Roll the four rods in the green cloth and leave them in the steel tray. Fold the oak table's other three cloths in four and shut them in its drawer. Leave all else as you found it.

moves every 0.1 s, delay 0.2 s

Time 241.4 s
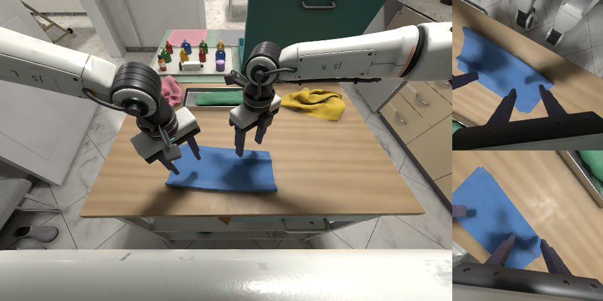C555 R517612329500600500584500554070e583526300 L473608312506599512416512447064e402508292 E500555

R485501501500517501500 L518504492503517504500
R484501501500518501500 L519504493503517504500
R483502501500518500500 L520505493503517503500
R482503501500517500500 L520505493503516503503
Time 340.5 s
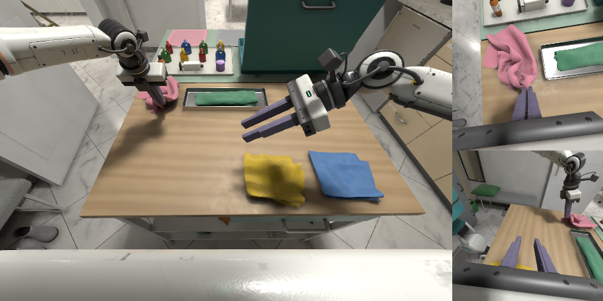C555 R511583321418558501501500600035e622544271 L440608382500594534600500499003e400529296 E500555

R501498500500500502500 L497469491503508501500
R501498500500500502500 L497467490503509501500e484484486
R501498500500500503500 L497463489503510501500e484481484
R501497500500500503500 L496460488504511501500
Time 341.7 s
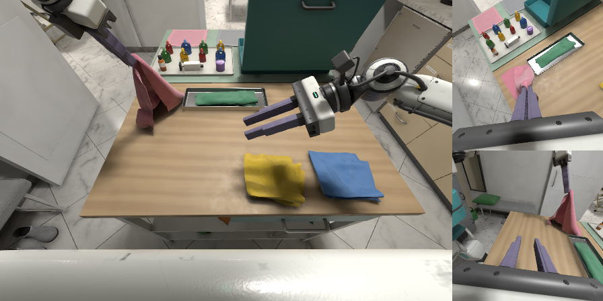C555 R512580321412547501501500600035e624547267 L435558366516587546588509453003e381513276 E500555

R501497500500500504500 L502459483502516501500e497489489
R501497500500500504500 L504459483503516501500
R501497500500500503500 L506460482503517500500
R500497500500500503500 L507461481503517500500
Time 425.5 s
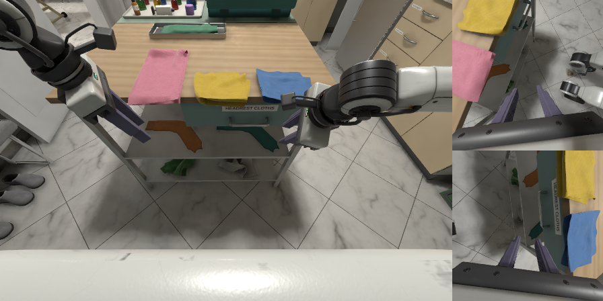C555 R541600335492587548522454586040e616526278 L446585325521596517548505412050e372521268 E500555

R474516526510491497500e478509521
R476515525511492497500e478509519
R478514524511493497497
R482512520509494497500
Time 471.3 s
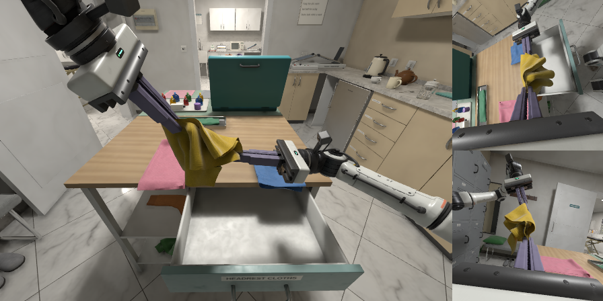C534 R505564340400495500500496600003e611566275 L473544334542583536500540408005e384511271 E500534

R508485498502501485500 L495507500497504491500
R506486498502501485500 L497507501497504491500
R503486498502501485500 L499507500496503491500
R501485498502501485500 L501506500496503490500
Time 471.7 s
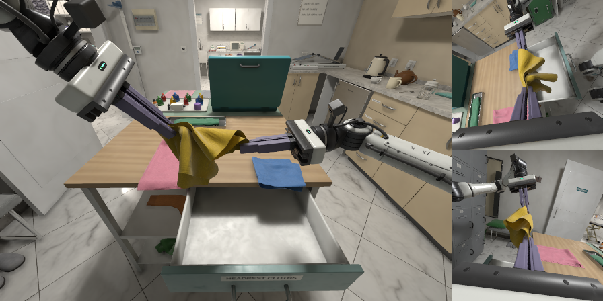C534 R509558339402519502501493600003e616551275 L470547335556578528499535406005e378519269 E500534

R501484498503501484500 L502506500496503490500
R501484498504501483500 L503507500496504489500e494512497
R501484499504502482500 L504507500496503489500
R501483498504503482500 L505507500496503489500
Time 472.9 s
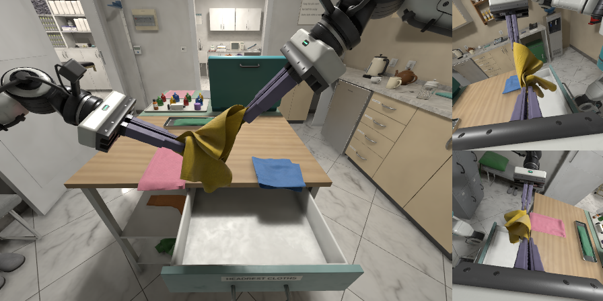C534 R510537337440578518501478598003e603511278 L476555334588546508499519402005e374537268 E500534

R500495499501501495500 L501502500
L501500500499500499500
hold
hold
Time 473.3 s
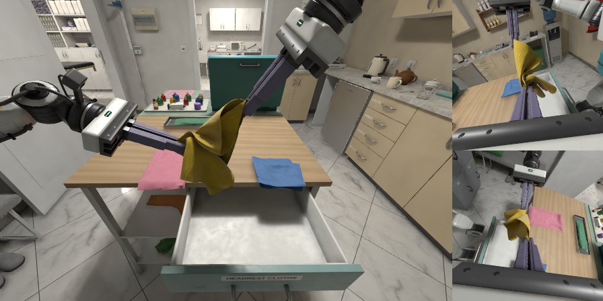C534 R510534337448583521501476597003e600505277 L477555334591542507499517402005e374539269 E500534

R500500500
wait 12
L500501500500500500530
hold
hold
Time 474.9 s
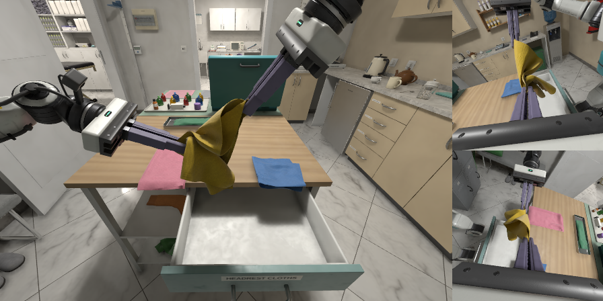C534 R510534337447582521501476597003e600505277 L477556335591542507500517401005e374539268 E500534

hold
hold
hold
hold
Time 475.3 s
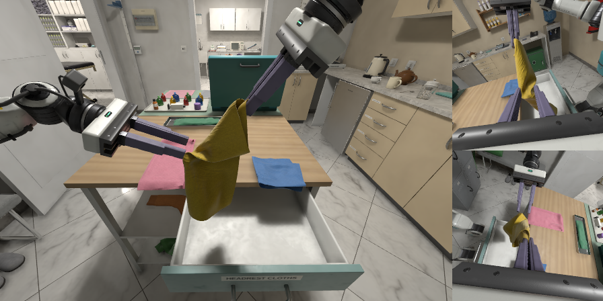C534 R510534337447582521501476597003e600505277 L476556335591542507500517401035e374539268 E500534

hold
hold
hold
L501500499
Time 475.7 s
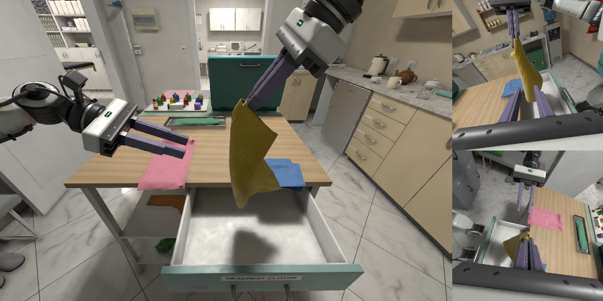C534 R510534337447582521501476597003e600505277 L476556335591542507500517401035e374539268 E500534

hold
hold
hold
hold
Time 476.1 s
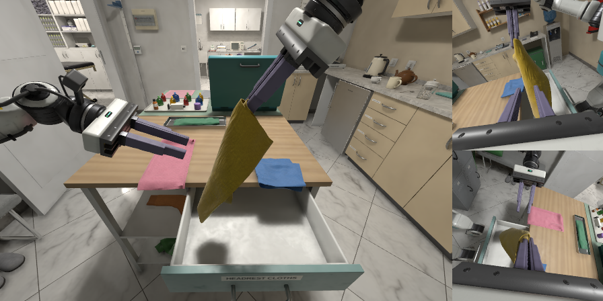C534 R510534337447582521501476597003e600505277 L477556334591542507500517401035e373539268 E500534

hold
hold
hold
hold
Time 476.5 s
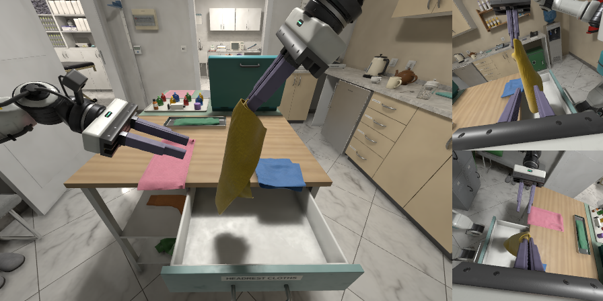C534 R510534337447582521501476597003e600505277 L477556334591542507500517401035e373539268 E500534

hold
R501499500499499502500 L497503499499501498500
R502498500499499503500 L494506498497501496500
R503497500499499503500 L491509498495501494500
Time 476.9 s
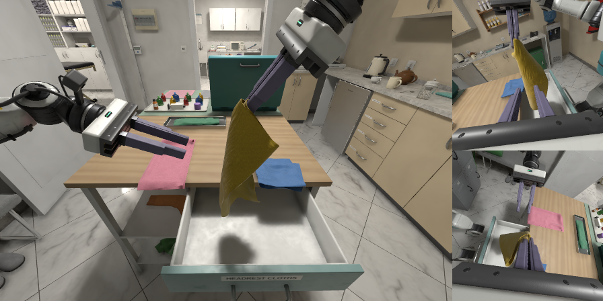C534 R510534337446582520501477597003e600506278 L476556334591541506499517401035e373539268 E500534

R502496500498499504500 L490510497495501492500
R502496500497499504500 L489511497495501492500
R503496500498499504500 L489511497495501492500
R503495500498500504500 L490510497495501492500
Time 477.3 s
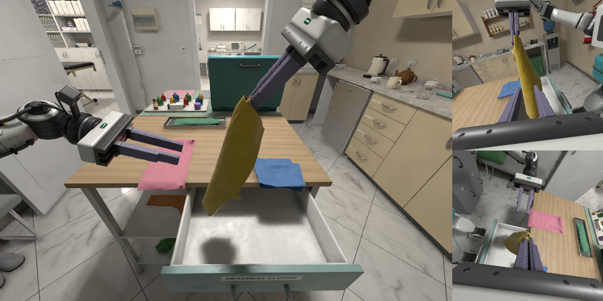C534 R512533337442579517501480598003e602508278 L472561333595531502499509400035e372544266 E500534

R502496500498500504500 L491510498495500492500
R502497500498499504500 L492509498495500493500
R501498500499499503500 L493506498496500495500
R501499500 L496503499
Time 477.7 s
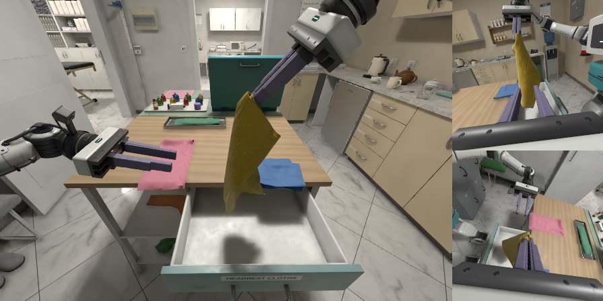C534 R513531336437576514501483598003e603510277 L468565332598520500499501400035e371549264 E500534

R500499500
hold
hold
hold
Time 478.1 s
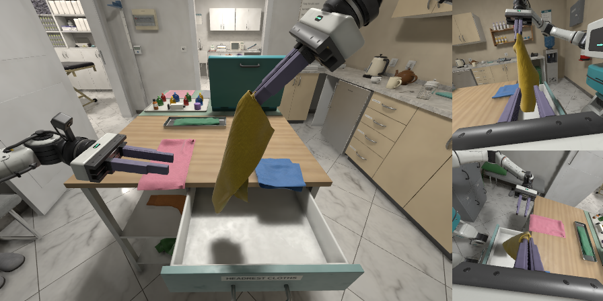C534 R513531337436575514501483599003e604510277 L467566332598518499499500400035e371550263 E500534

hold
hold
hold
hold
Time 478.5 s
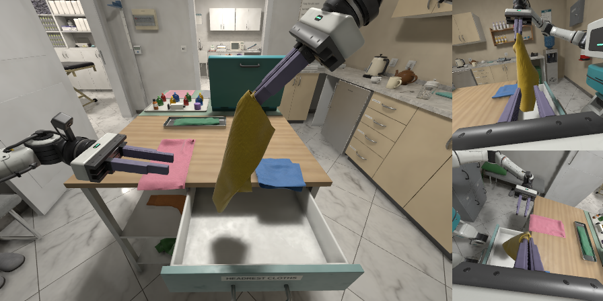C534 R513531337436576514501483599003e604510277 L467566332598518499499500400035e371550263 E500534

hold
hold
hold
hold
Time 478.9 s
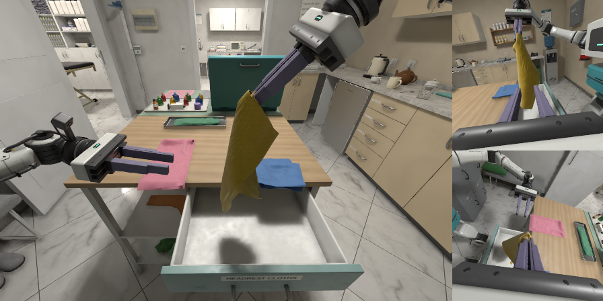C534 R513531337436576514501483599003e604510277 L467566332598518499499500400035e371550263 E500534

hold
hold
hold
hold
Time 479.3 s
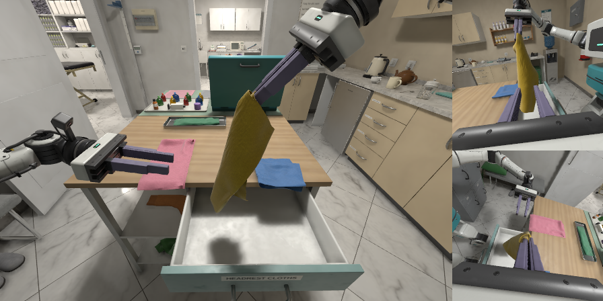C534 R513531337436576514501483599003e604510277 L467566332598518499499500400035e371550263 E500534

hold
hold
hold
hold
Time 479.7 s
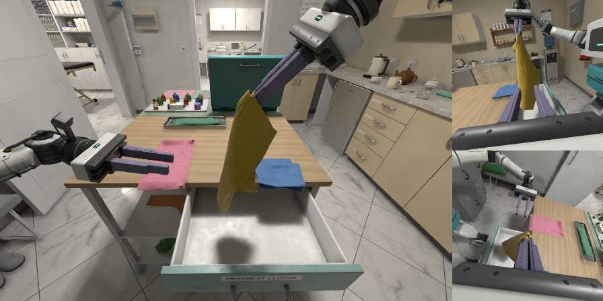C534 R513531337436576514501483599003e604510277 L467566332598518499499500400035e371550263 E500534

hold
hold
hold
hold
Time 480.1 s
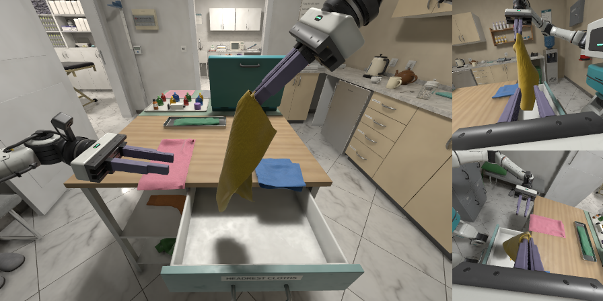C534 R513531337436576514501483599003e604510277 L467566332598518499499500400035e371550263 E500534

hold
hold
hold
hold
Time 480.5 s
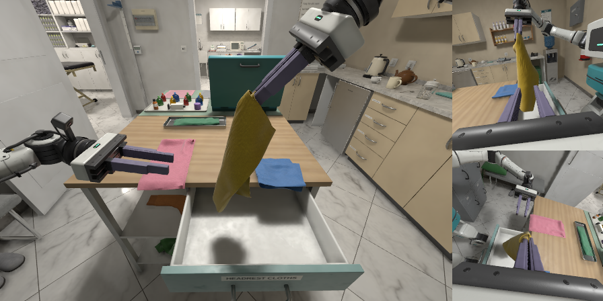C534 R513531337436576514501483599003e604510277 L467566332598518499499500400035e371550263 E500534

hold
hold
hold
hold
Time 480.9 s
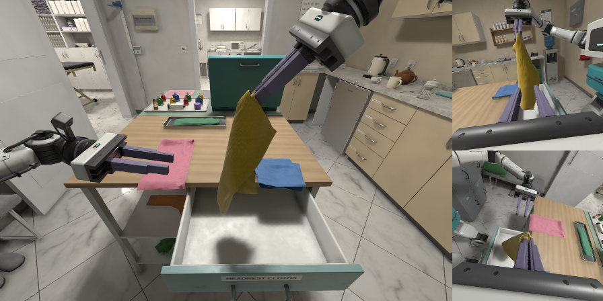C534 R513531337436576514501483599003e604510277 L467566332598518499499500400035e371550263 E500534

hold
hold
hold
hold
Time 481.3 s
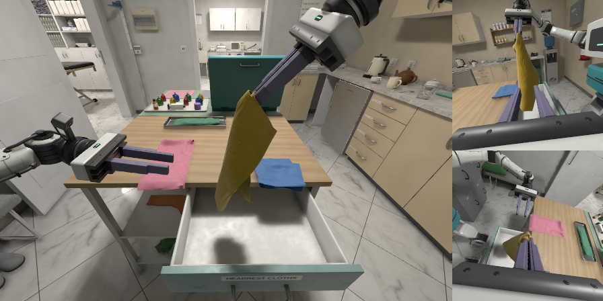C534 R513531337436576514501483599003e604510277 L467566332598518499499500400035e371550263 E500534

hold
hold
hold
hold
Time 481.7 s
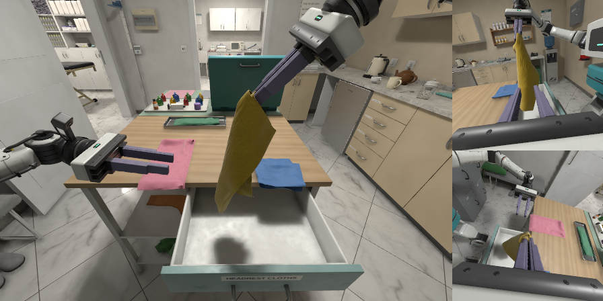C534 R513531337436576514501483599003e604510277 L467566332598518499499500400035e371550263 E500534

hold
hold
hold
hold
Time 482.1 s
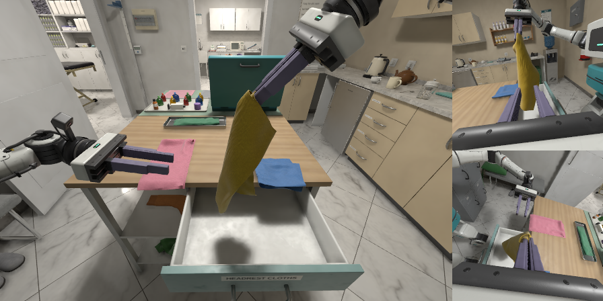C534 R513531337436576514501483599003e604510277 L467566332598518499499500400035e371550263 E500534

hold
hold
hold
hold
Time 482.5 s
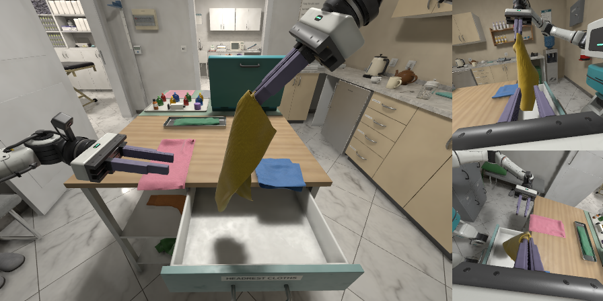C534 R513531337436576514501483599003e604510277 L467566332598518499499500400035e371550263 E500534

hold
hold
hold
hold
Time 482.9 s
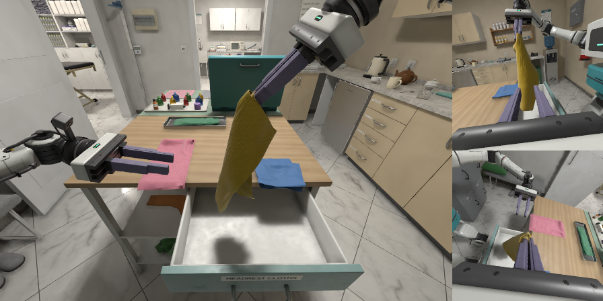C534 R513531337436576514501483599003e604510277 L467566332598518499499500400035e371550263 E500534

hold
hold
R502501500499502497500
R503502500498504494500
R503502500498506491500
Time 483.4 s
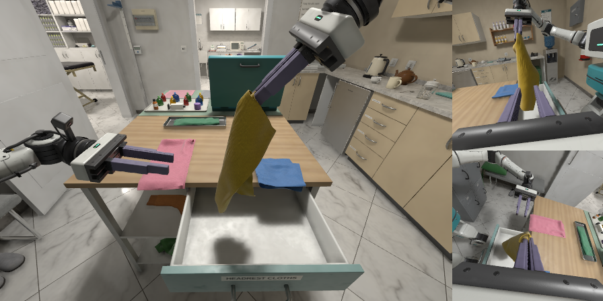C534 R513531337436576514501483599003e603509277 L467566332598518499499500400035e371550263 E500534

R504502500498507489500
R505502500498508488500
R505503500498508488500
R505503500499509488500
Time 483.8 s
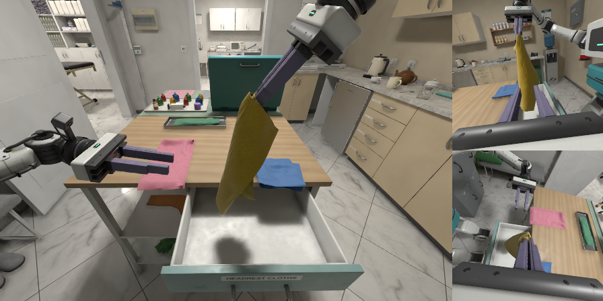C534 R515532337449585516508486599003e598503277 L467566332598518499499500400035e371550263 E500534

R505503500499510487500
R505503500499510486500
R505504500499510486500
R506504500500511487500
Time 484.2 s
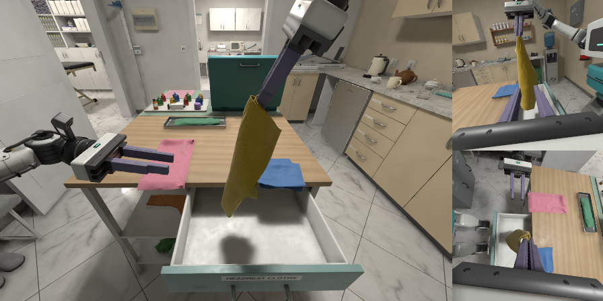C534 R517533337469593520520486597003e589496277 L467566332598518499499500400035e371550263 E500534

R506503500501511487500e479485496
R505503500501511487500e477485496
R505503500501511488500
R505503500501510488500
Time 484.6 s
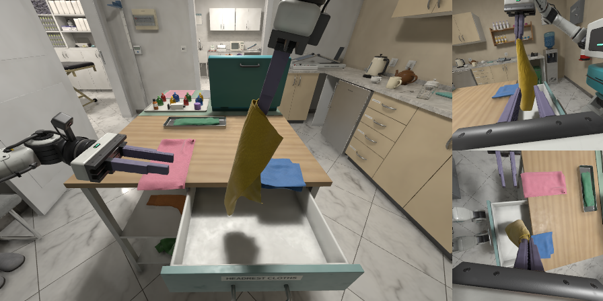C534 R519535336492597523532481593003e580490276 L467566332598518499499500400035e371550263 E500534

R505503500502509489500
R504503500502508490500
R504503500502508491500
R503502500502507492500
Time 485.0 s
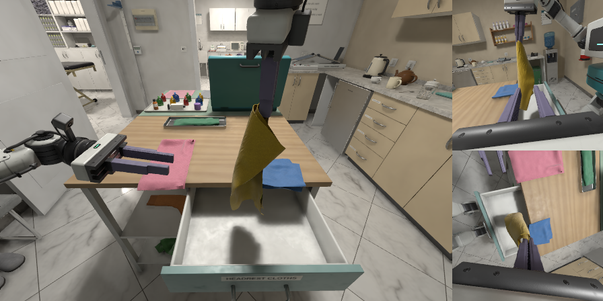C534 R522536336513596524541473587003e571487276 L467566332598518499499500400035e371550263 E500534

R502501500502505494500
R501500500501503497500
hold
hold
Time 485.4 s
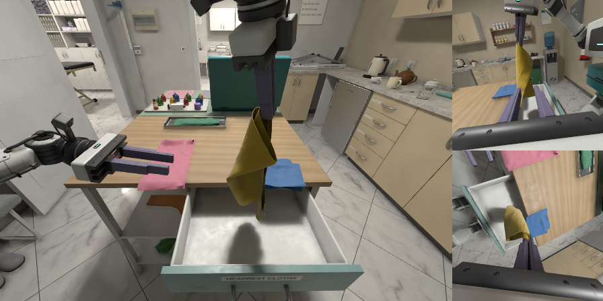C534 R523537336525593525546466582003e565486276 L467566332598518499499500400035e371550263 E500534

hold
hold
hold
hold
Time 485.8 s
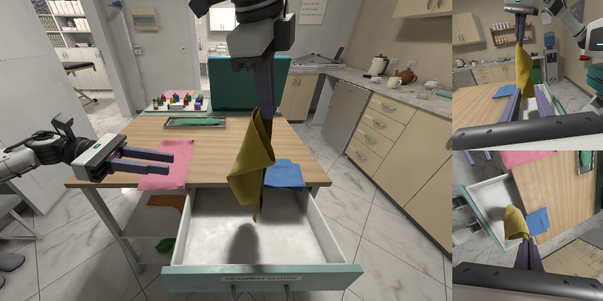C534 R523537336526593525546466582003e565486276 L467566332598518499499500400035e371550263 E500534

hold
hold
hold
hold
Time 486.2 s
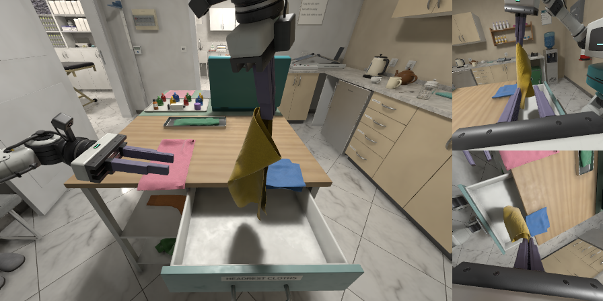C534 R523537336526593524546466582003e565486276 L467566332598518499499500400035e371550263 E500534

hold
hold
hold
hold
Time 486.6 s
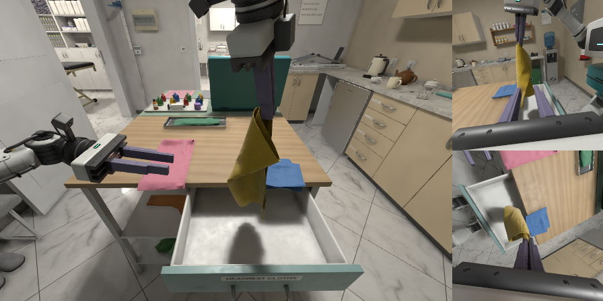C534 R523537336526593524546466582003e565486276 L467566332598518499499500400035e371550263 E500534

hold
hold
hold
hold
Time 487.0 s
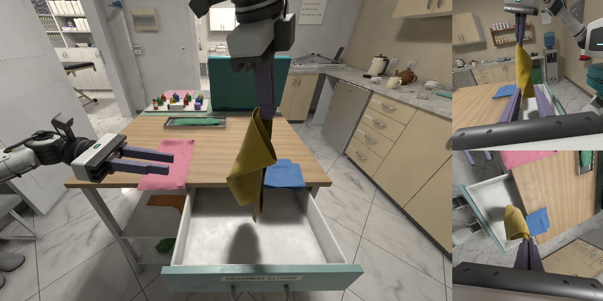C534 R523537336526593524546466582003e565486276 L467566332598518499499500400035e371550263 E500534

hold
hold
hold
hold
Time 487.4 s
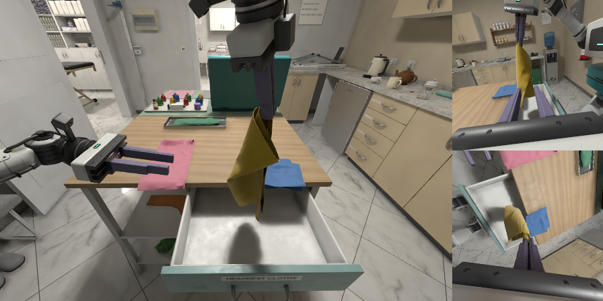C534 R523537336526593524546466582003e565486276 L467566332598518499499500400035e371550263 E500534

hold
hold
hold
hold
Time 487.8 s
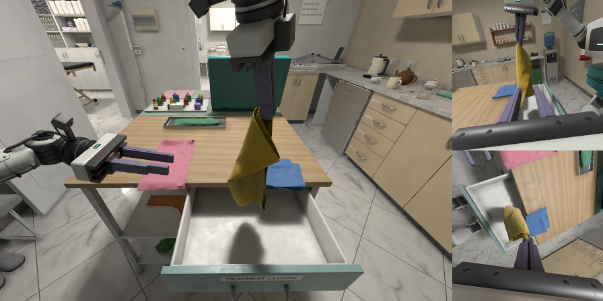C534 R523537336526593524546466582003e565486276 L467566332598518499499500400035e371550263 E500534

hold
hold
hold
hold
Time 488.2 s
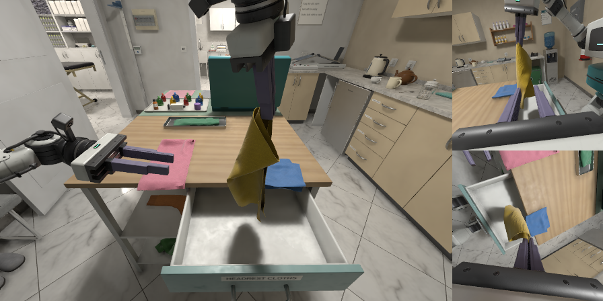C534 R523537336526593524546466582003e565486276 L467566332598518499499500400035e371550263 E500534

hold
hold
hold
hold
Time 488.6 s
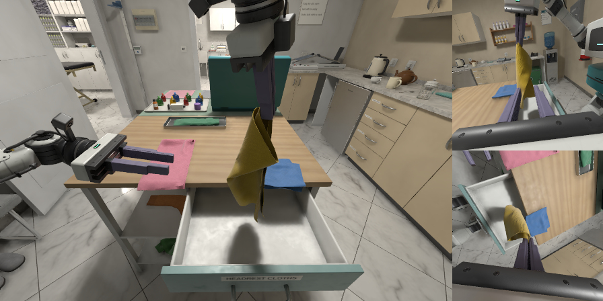C534 R523537336526593524546466582003e565486276 L467566332598518499499500400035e371550263 E500534

hold
hold
hold
hold
